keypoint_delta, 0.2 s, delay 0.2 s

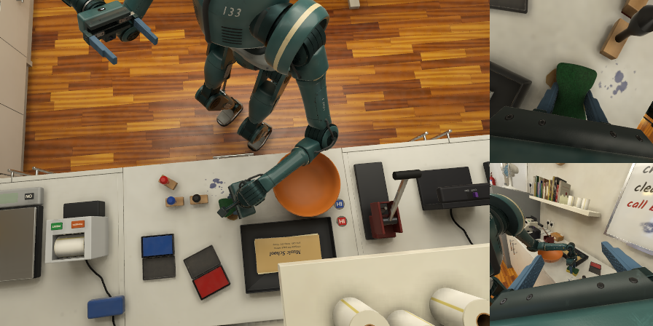R -263 647 406, 72 7 -69, -60 -42 -68, 110. L -39 1060 64, -30 95 -10, -35 -1 94, 46. Camera 1080, 0 98 20, 100 0 0

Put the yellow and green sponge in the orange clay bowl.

R500500500 L506481490502499497498500505
